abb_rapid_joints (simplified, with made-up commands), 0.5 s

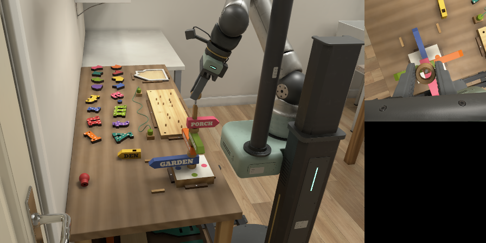R joints -22 40 118 128 -60 74 -93, -52 366 290, 10 38 -92, 97 -26 0, 29. Torso joints 478. Base. Camera -915 607 679, 86 -21 -48, -21 -98 4
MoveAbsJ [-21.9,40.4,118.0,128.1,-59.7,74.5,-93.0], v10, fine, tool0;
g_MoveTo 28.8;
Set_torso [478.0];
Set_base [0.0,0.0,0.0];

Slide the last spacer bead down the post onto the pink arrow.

MoveAbsJ [-21.7,40.5,116.8,130.0,-61.3,72.3,-91.5], v30, fine, tool0;
g_MoveTo 0.0;
